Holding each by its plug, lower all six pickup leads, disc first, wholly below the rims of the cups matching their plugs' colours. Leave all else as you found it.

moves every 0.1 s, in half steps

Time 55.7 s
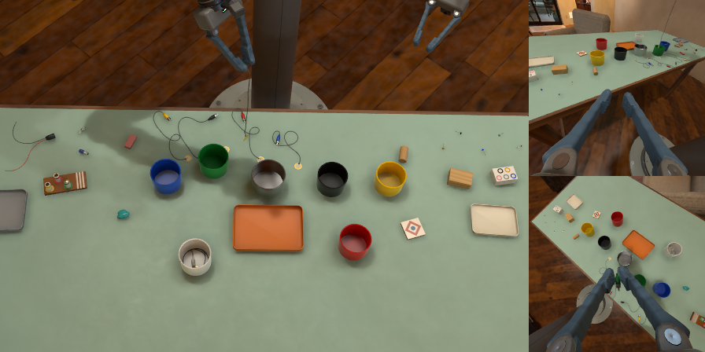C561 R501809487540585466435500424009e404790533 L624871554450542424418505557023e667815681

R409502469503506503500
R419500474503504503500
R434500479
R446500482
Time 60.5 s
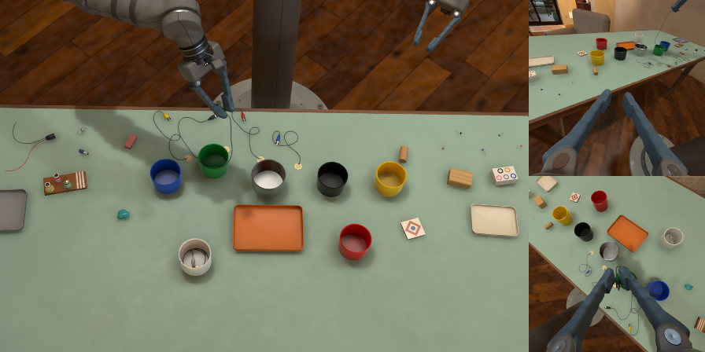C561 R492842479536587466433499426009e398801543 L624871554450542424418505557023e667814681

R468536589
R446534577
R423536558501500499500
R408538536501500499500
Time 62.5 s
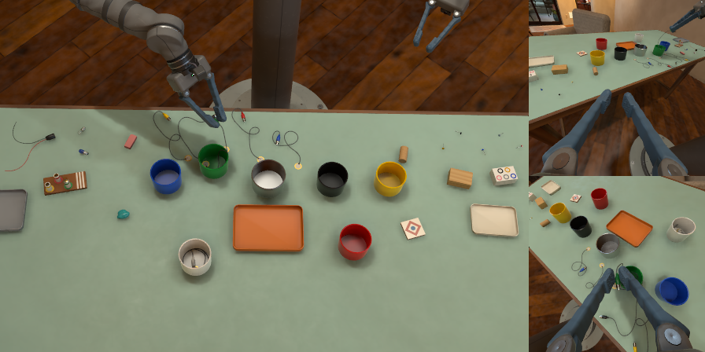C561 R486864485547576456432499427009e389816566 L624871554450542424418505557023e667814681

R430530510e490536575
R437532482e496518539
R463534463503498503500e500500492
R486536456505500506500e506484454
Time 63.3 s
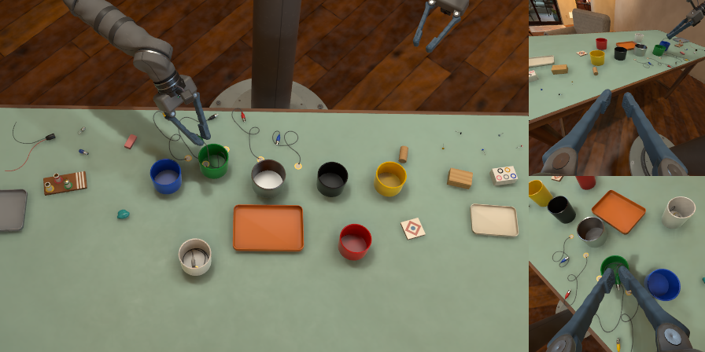C561 R477877478542583462433500426009e390813560 L624871554450542424418505557023e667814681

R536578483516500520500e546442384
R535578487515500519500
R526572493512500513500
R517562495508500509500
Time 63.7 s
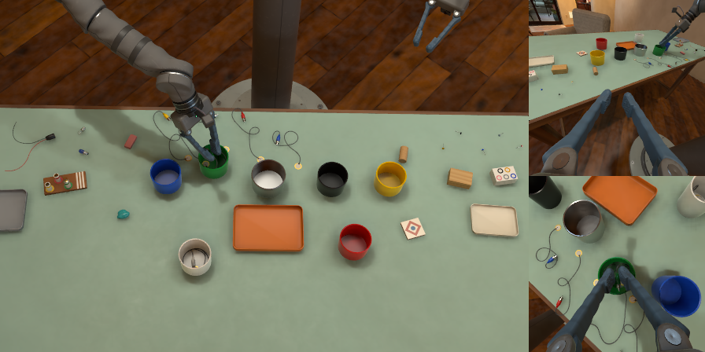C561 R483891475532590471433500426009e399805541 L624871554450542424418505557023e667814681

R509546498
R504530496503502503500
hold
hold
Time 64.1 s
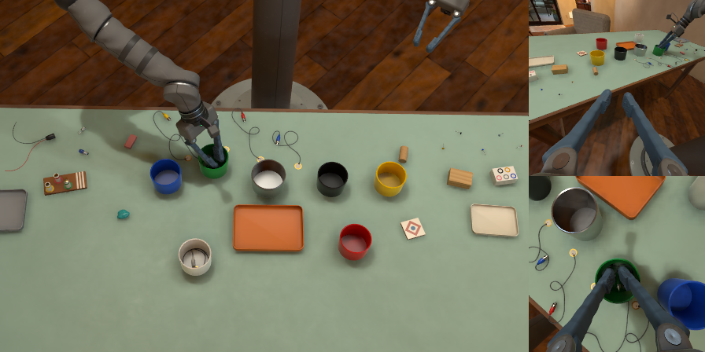C561 R485897475530591473432500426009e402804536 L624871554450542424418505557023e667814681

hold
hold
R500500500500500500514
hold
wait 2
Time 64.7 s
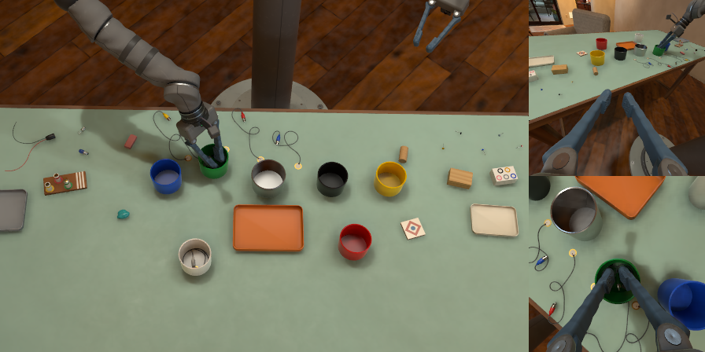C561 R484897475530591473432500427018e402804536 L624871554450542424418505557023e667814681

hold
hold
hold
hold
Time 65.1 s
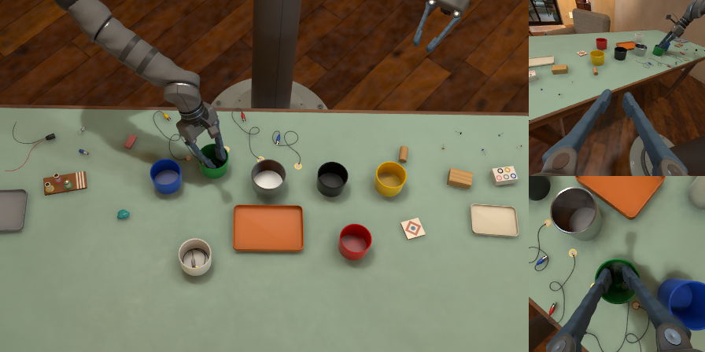C561 R484897475530591473432500427023e402804536 L624871554450542424418505557023e667814681

hold
hold
R497482503
R494462505
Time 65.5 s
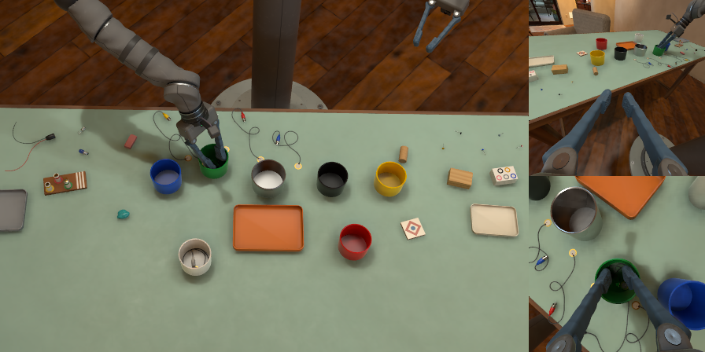C561 R484897475530592473432500426023e402804536 L624871554450542424418505557023e667814681

R491434508499500499500
R485416514499504499500
R471414527497512497500
R450426543496520496500
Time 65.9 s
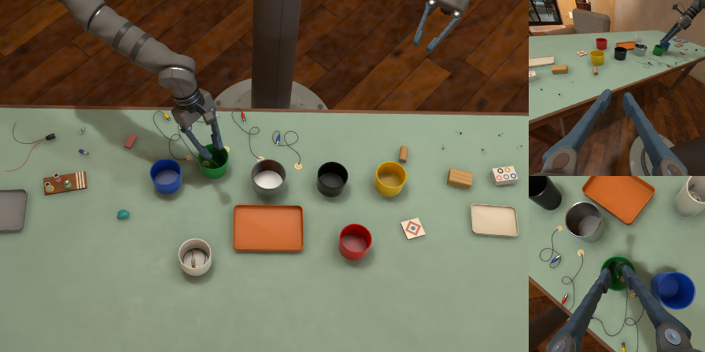C561 R482884477530591471430500428023e397805544 L624871554450542424418505557023e667814681

R431454561495524494500
R418480570493526495500
R412502576493526495500e458538655
R410514577493526495500e470538663
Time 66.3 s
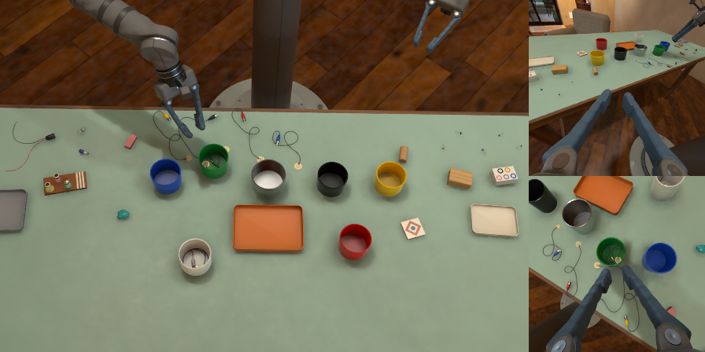C561 R469878489528589463420499440023e388810567 L624871554450542424418505557023e667815681

R410526577493526495500e482536666
R415536573493524495500e496532661
R429546565493522495500e507528640
R448550556494520497500e510514608
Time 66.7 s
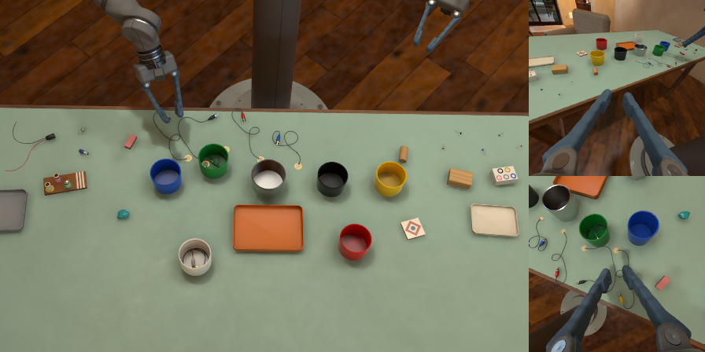C561 R454884501524586455412500452023e387817596 L624871554450542424418505557023e667815681

R470546541496516498500e507494564
R486536529499510499500e500482530
R495522515e498484510
R498510507500502500500e499492501
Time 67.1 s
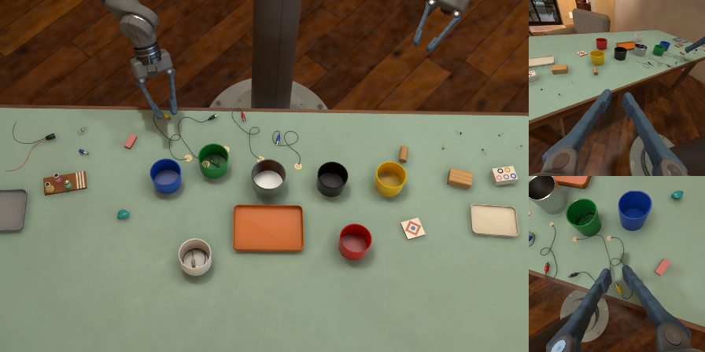C561 R450890507522585451409500459023e387815604 L624871554450542424418505557023e667814681

Re500496500
hold
hold
R501518507e499494496
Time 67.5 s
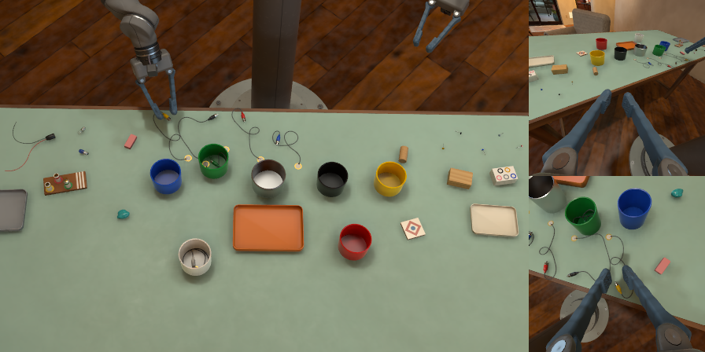C561 R450891508522585451409500459023e387815604 L624871554450542424418505557023e667814681

R502536514e496488493
R499552520e496484490
R498554521e498488491
R496548520e499496496
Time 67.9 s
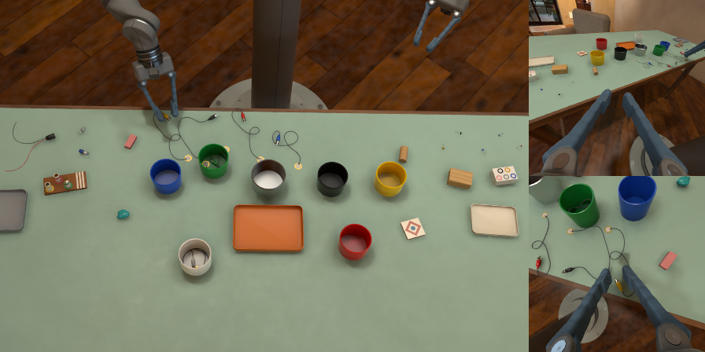C561 R450898510521585451409500459023e387813603 L624871554450542424418505557023e667814681

R495540515e500506500
R497528508e501510501
R498520504
hold
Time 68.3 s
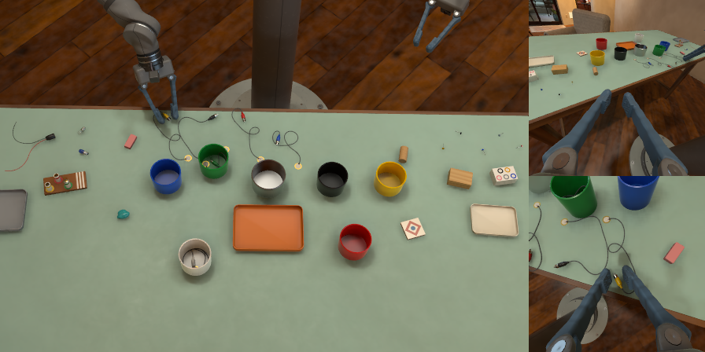C561 R450904512522585451409500459022e387814603 L624871554450542424418505557023e667814681

R499506501
hold
hold
R499506501501500499490
R499506501500500500490
